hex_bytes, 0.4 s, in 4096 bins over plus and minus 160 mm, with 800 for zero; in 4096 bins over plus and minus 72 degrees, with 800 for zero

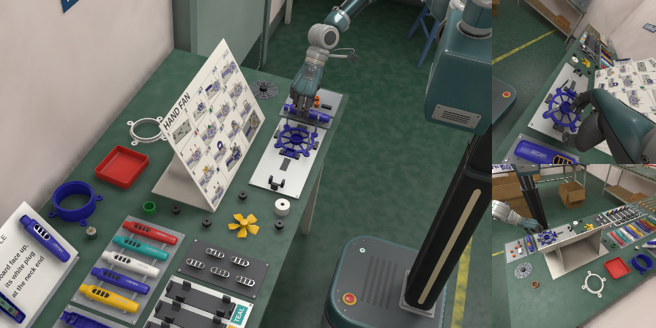R 242 1122 1327, 0 100 0, -43 0 -90, 45, tips 15 17 124, 24 77 125, 7 77 126, -10 40 66, -21 39 59. Base. Camera 1963, 4 72 69, 100 -5 0

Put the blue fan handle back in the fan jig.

7B456B8617FE7FC7B389D800800800800800800800800800800800800800800800800800800
